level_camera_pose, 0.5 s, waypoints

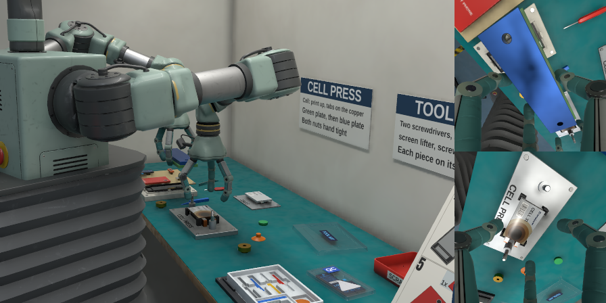R -43 410 1374, 0 100 0, 92 0 39, 86, tips 0 -51 146, 45 26 147, -44 25 146. L -148 369 1577, 1 100 1, 92 -1 39, 63, tips 0 47 147, 31 -19 146, -30 -20 146. Base. Camera 1290, 0 22 98, 100 -1 0
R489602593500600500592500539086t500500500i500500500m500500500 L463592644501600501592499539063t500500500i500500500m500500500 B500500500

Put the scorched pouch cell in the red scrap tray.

R489609593500600500592500539087i500500499 L463592644503600499592498539049t500483497i498510499m504512498
